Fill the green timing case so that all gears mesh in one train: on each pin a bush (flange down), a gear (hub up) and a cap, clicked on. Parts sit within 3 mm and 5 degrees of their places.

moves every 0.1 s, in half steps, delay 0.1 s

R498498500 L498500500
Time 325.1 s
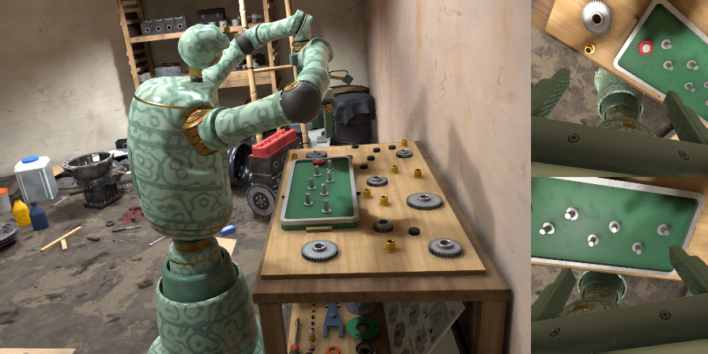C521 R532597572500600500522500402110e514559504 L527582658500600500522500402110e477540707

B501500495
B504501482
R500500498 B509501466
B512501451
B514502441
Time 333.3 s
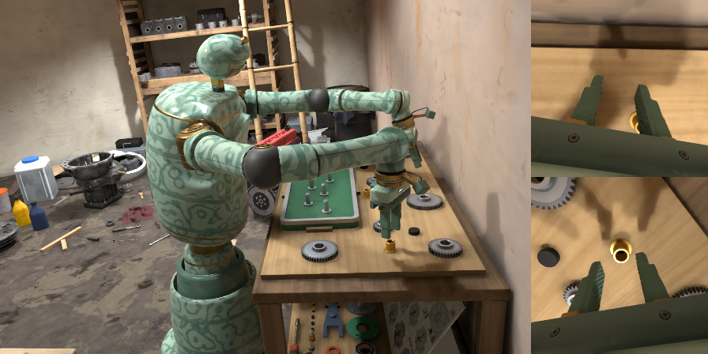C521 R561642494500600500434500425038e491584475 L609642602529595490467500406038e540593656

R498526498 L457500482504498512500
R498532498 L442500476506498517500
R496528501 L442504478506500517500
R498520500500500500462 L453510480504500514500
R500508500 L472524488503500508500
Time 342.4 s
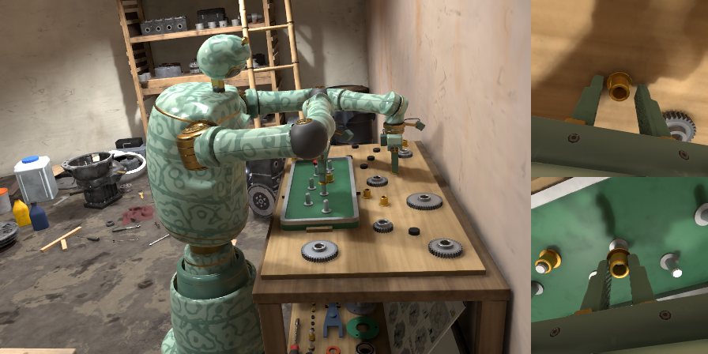C521 R531636575500600500477500403021e516582505 L595651617500600500477500403022e540594664

R498522500
R498526500
R498526500
R498522500500500500510 L498496500
R498510500500500500508 L498484500
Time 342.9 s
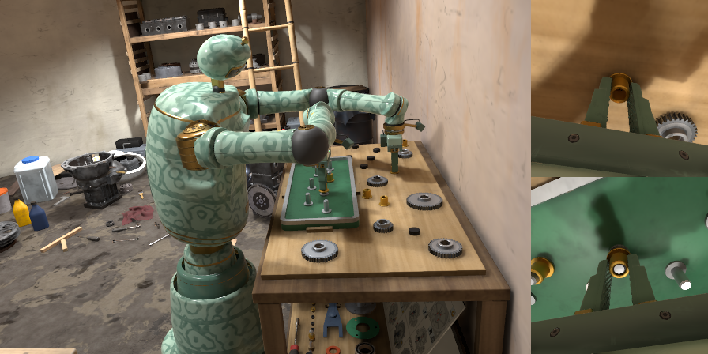C521 R531643575500600500477500403021e517585505 L594651617500600500477500403020e540594664

L498470498
L490458499
R500496500 L476452499
R500484500 L454454503
R500472498e498490498 L434462501
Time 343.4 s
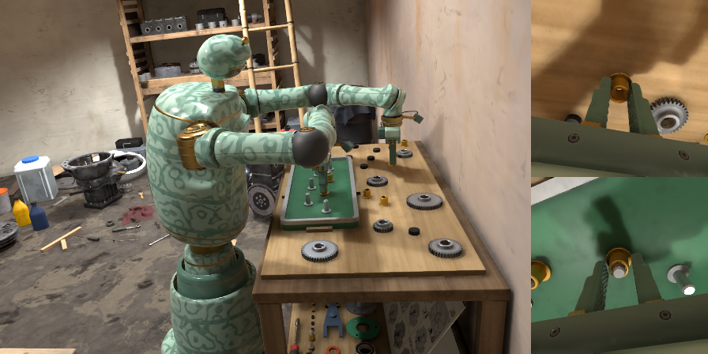C521 R531644575500600500477500403029e517586505 L592642616501600500477500403020e540589667

R509466495e498486498 L413470502
R527466488498502500509 L398478504
R551470477498504500500 L391488503
R572478468500504500500 L389490504
R585488460500506500500 L389492502
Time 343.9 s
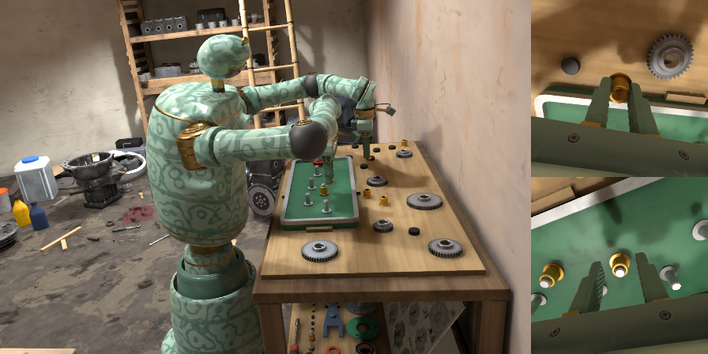C521 R539635572499600500476500403038e516580503 L565635617501600500477500403020e536581684

R591494457500506500500 L389494504
R593502458500506498500 L397494502
R591508459500508498500 L409494503
R579516462500506498500 L434496501
R565524471500504498500 L458496500
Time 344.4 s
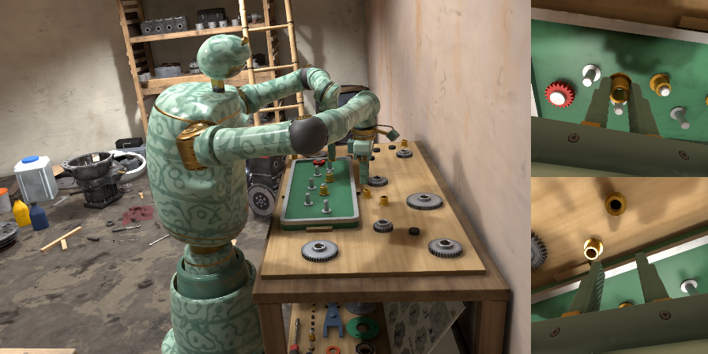C521 R564635560499600500469500405038e517579507 L538633617501600500477500403020e534576689

R542528482 L478498501
R519526491498502498500
R506516497
R500504500
hold
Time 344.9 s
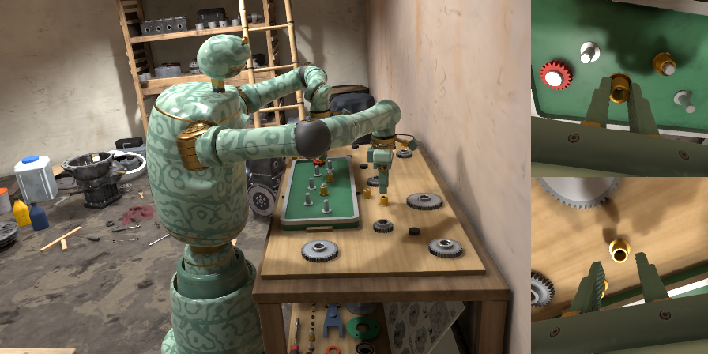C521 R572641557499600500468500405038e519582509 L535633617500600500477500403020e533575689

hold
R498508500 L486500500
R498518500 L474502500
R498528498 L474506500
R498532498e499528496 L478512499e504512497
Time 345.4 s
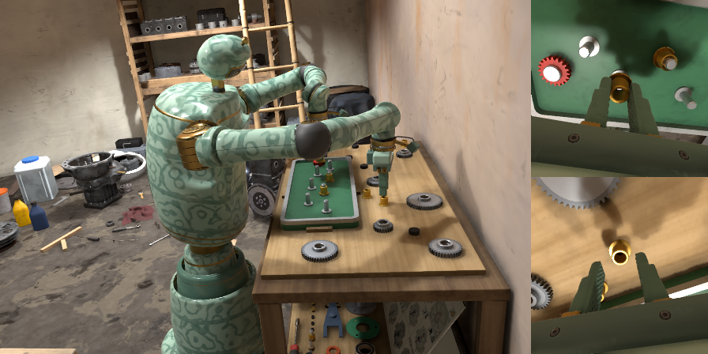C521 R572643557500600500468499405038e519583509 L532633617500600500477500403020e533575689

R498528500 L486514500
R498520500500500500462 L494514501
R498510500 L498516500
L498518500
L498524500
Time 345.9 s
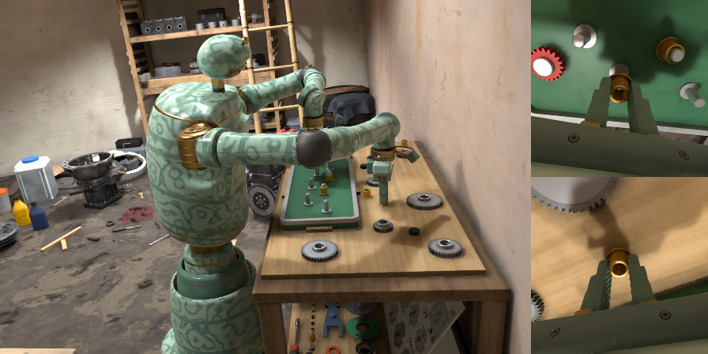C521 R572649557500600500468500405021e519588509 L529638617500600500477500403020e534578688

L498530500
L498526500
R500500500 L498522500500500500510
R500490500 L498512498500500500509
R498476500 L500500498
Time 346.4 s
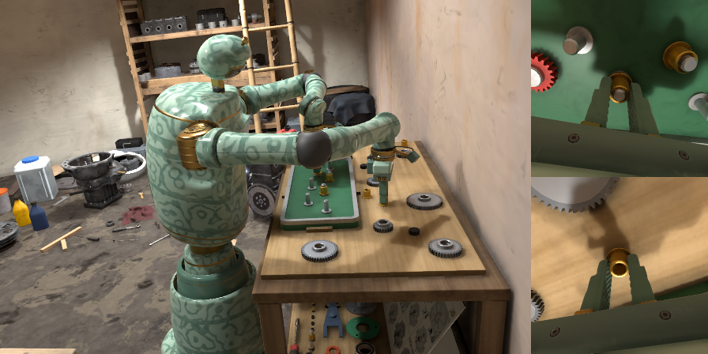C521 R572649557499600500468499405020e519588509 L529645617501600500477500403025e535583688

R492460499 L500496500
R485452496500498500500 L498496502
R468454490500494500500 L498486500
R450460487500492500500 L500474502
R430466480500490500500 L509464507
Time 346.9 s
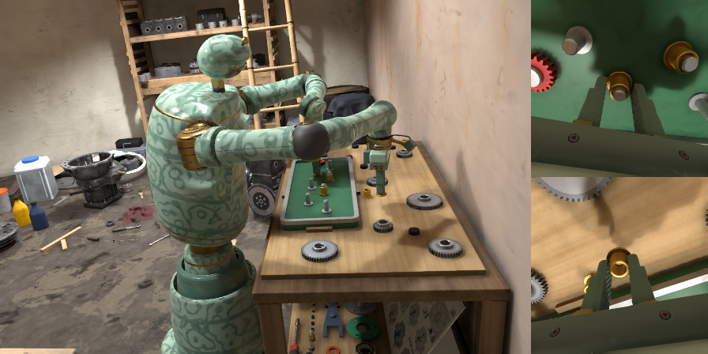C521 R568640556500600500470500405020e517582505 L529644617500600500477500403029e535582688

R418472475500488502500 L523462517500500498508
R410480474500484502500 L545468532499498496500
R408484475500484502500 L565478545499494494500
R416488476500488502500 L576486554499494492500
R428492480500490502500 L583490557501494490500e478518546
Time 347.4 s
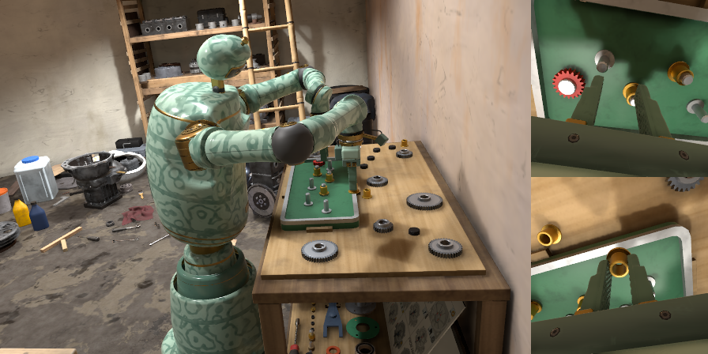C521 R547633549501600500482500402020e506578489 L538635624503600499479500402037e531578695

R447494485 L585494559501492490500
R464496491500496502500 L585500559500492488500
R481498497 L587500558500492486500
L587498558500492488500
L587498558498490488500
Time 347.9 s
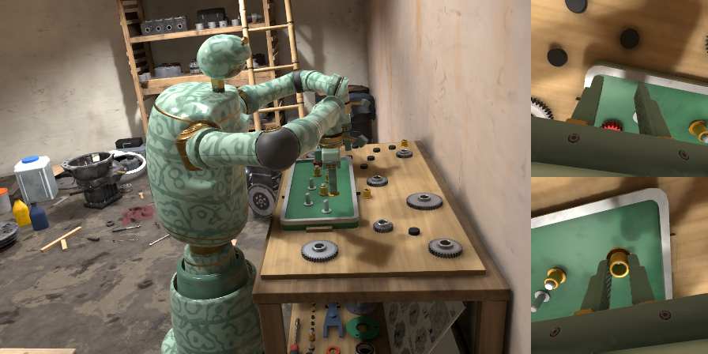C521 R534632545500600500487500401020e499577482 L562634640513599500486501401037e525582706

L585500559498490486500
L585500559500490486500
L587498558500490486500
L587498558500492486500
L587498558498492486500
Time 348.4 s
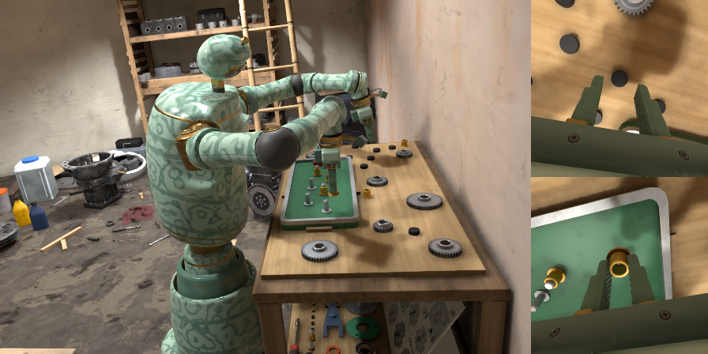C521 R534632545500600500487500401020e499577482 L586634657523597500495501400037e523586708

L585498559498492486500
L585500559500492486500
L585506557500492488500
L580510553500492488500
L569518545501494490500
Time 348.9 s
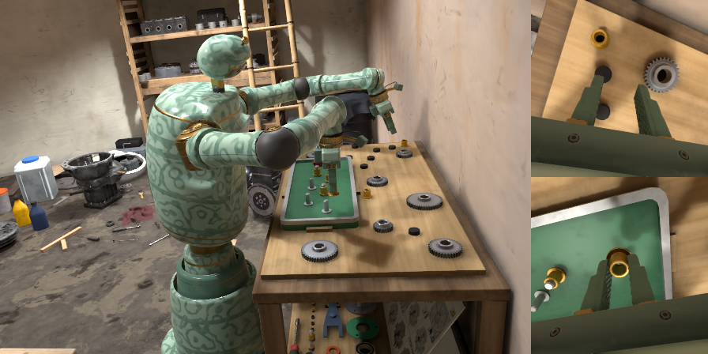C521 R534632545500600500487500401020e499577482 L611635675534594501504500400037e528591703

L555524535501496492500
L533526522501498494500
L517524508
L506514501499498496500
hold
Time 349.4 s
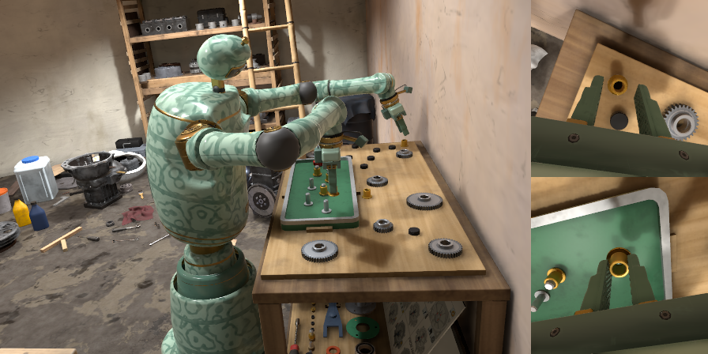C521 R534632545500600500487500401020e499577482 L622641683538592503506500400037e530594698

hold
hold
hold
R486500500 L498508500
R474500502 L498518498
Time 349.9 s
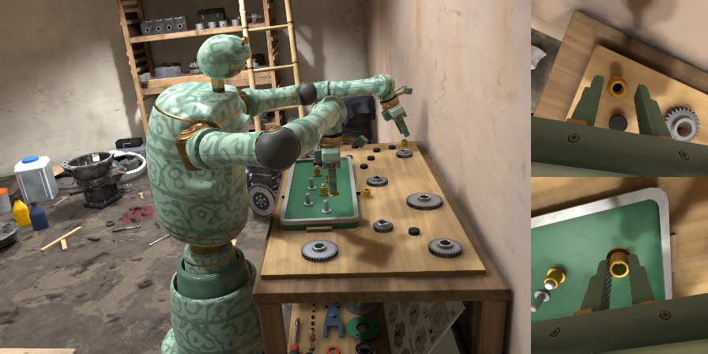C521 R533632545500600500487500401020e498577482 L622642683539592503507500400037e530594698

R474508502 L498528498
R478516501 L499534496
R486518502 L500530498
R494516501 L500518500500500500462
R498516500 L498508500
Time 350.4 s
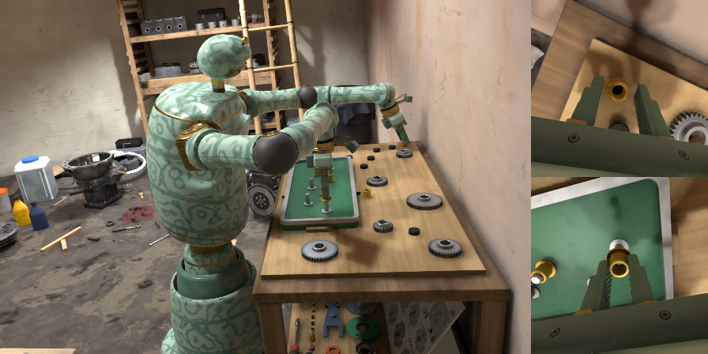C521 R529636545500600500487500401020e497579481 L622649682539592503507500400037e530597697

R500518500
R500522500
R500526500
R500526500
R498522500500500500510 L500498500
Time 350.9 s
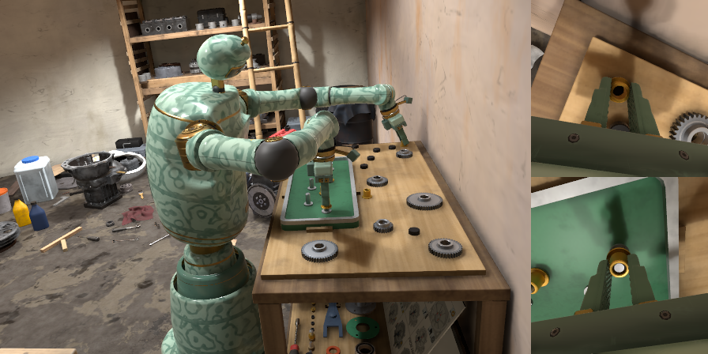C521 R529642545500600500487500401020e498582481 L622650682539592503507500400020e530598697

R498512500500500500509 L500486500
R500502500 L498470498
L491458495
R498496500 L482452488
R498486500 L465454479e484474531
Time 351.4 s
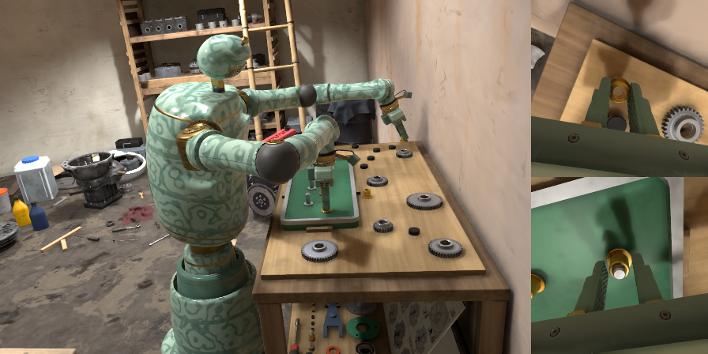C521 R529644545500600500487500401029e498584481 L621643681539592503507500400020e530596698

R500474498 L445464465
R509464493500502500500 L429472454500498500500
R522462483500504500522 L417480445500496502500
R542468468500508500500 L411488442498496502500
R558478455498514500500 L411492442
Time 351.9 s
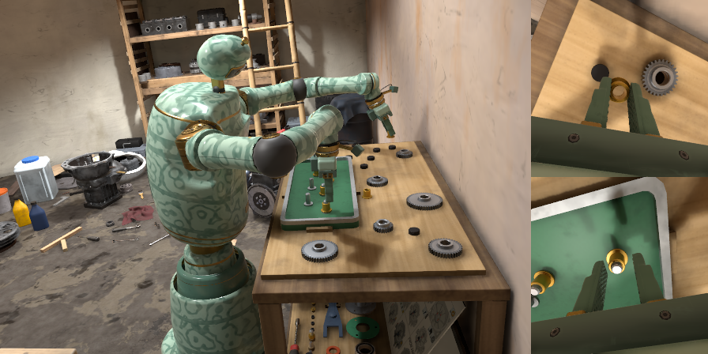C521 R532636543500600500485500401047e497580480 L603635669540592504509501400020e524591708

R571486447498518498500 L411496442500496502500
R579494442500522498500 L411498442
R580504440500522500500 L411496440500496502500
R577512443498520500500 L411496440498496502500
R564522453498516498500 L411496440498496502500
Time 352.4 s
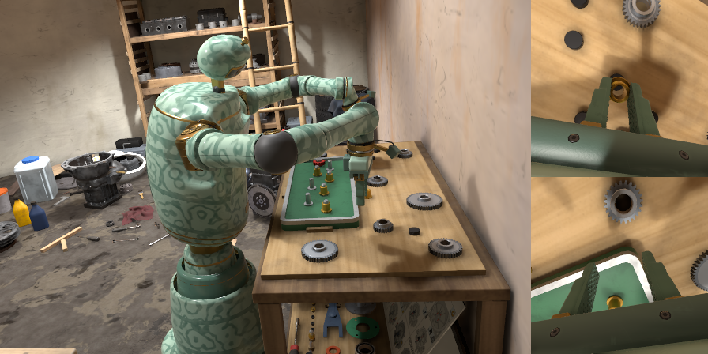C521 R553635528499600501467500406051e498578481 L579634653540592505513500401020e521588712

R548528465500514498500 L409496440
R527530478500510498500 L409494440500496502500
R513528490 L411496440
R504516497 L417496445500498502500
R500504500 L428496452
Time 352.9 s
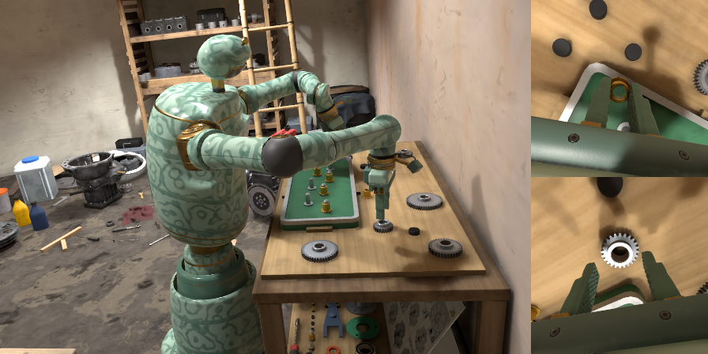C521 R563642521499600500459500409051e501582484 L555633636539592506515500401020e525582705

L447498465500498500500
L465498479
L482500488
hold
hold
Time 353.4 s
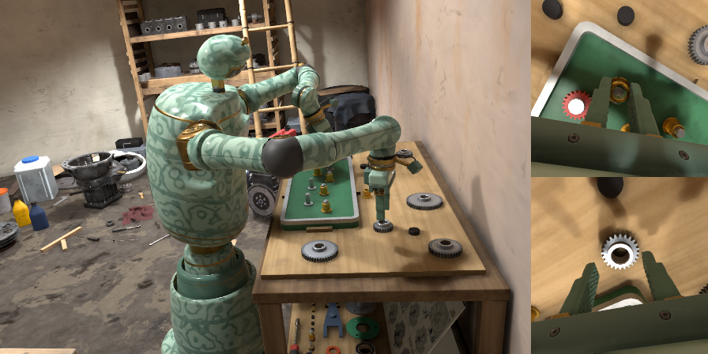C521 R563642521500600500459500409051e501582484 L545633629539592507517500401020e530576697

hold
R498506500 L489498495
R498516500 L481500493
R498524498 L481508493
R498528498 L487514494
R498526500 L493516495
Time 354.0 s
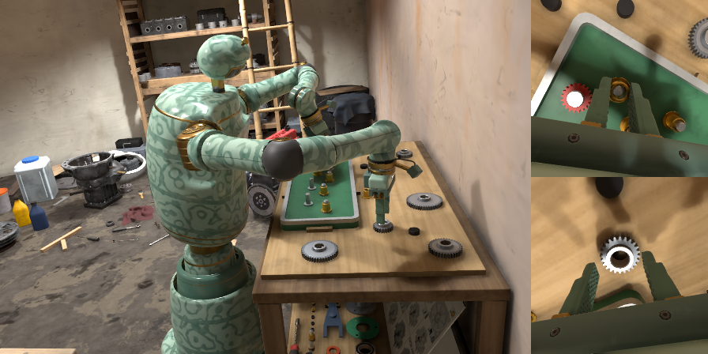C521 R563645521500600500459500409051e501584484 L542634628539592507516500401020e531575695

R498518500500502500460 L498514498
R498508500500500500460 L498514500
R500502500500500500460 L498518502
R498500500500500500490 L498524500
R498500500500500500490 L498528500
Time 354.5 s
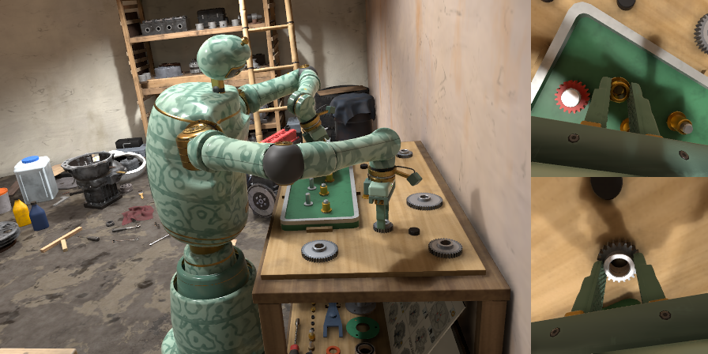C521 R563649521500600500458500409033e502586484 L542638627540592507516500401020e532578694

R498500500500500500490 L498524500
R498498500 L498520500500500502510
R500488500 L498512500500500502508
R500474502 L498502500
R497458508
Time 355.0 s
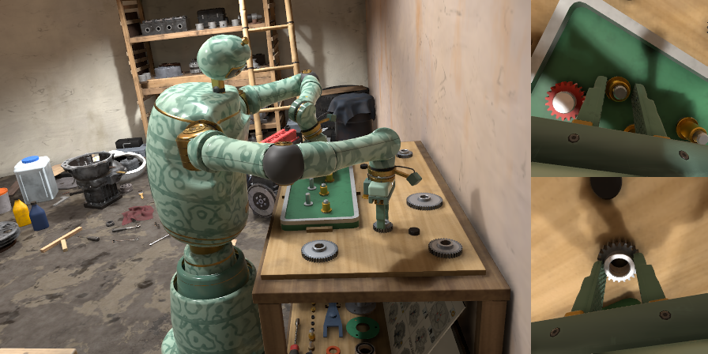C521 R563649521500600500458500409033e501586484 L542644627538592507516500401030e532583694

R492450517500498500500 L498494500
R485454536500496500500 L500484500
R480462557500494500500 L498472502
R474470574500490500500e517494518 L494462515498500502500
R468478587500488500500 L491458534497500508509
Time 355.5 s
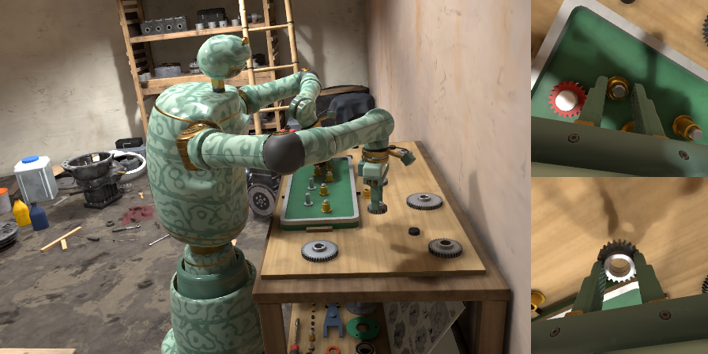C521 R559637531500600500462500408033e504580486 L541640628538592507516500401028e531579696

R465484596500488500500 L482468559496500517500
R463488598500486500500 L473484583497500525500
R463492598500484500500 L467494594496500531500
R465494598502484502500 L461498592495500535500
R465494598502486502500 L452500590495500535500
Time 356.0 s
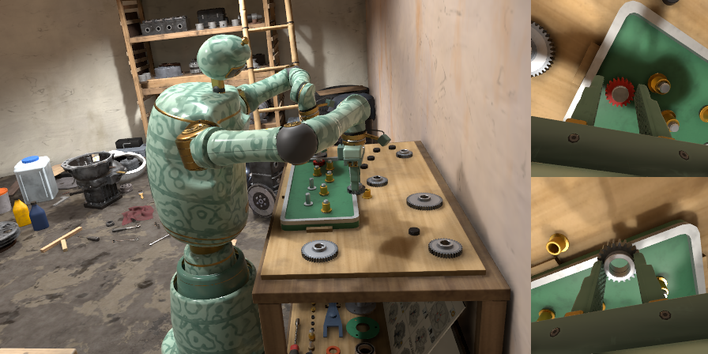C521 R549634557500600499475499403033e512579498 L535634647518598502516500401037e512580719

R465494596500486500500 L446502587495500535500
R465494596500484500500 L437502584497500537500
R465494596502484500500 L431504581497500537500
R465494596502486500500 L437516570496498531500
R467494594500488500500e525506579 L449526556499500522500
